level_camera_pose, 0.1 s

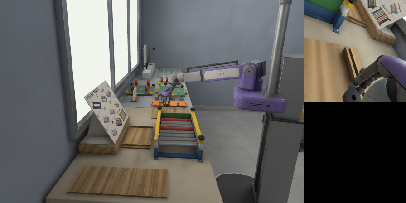R 124 570 1782, 0 100 0, -72 0 -69, 24, tips 15 28 121, 24 66 123, 7 67 122, -8 30 71, -17 30 62. Base. Camera 633, 0 29 96, 100 -1 0
R531643695500600500428500431024t500500500i500500500m500500500r500500500l500500500 B500500500

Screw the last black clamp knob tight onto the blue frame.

R530629689500600500431500428009t501512496i499493498m499493498r500499496l501500498
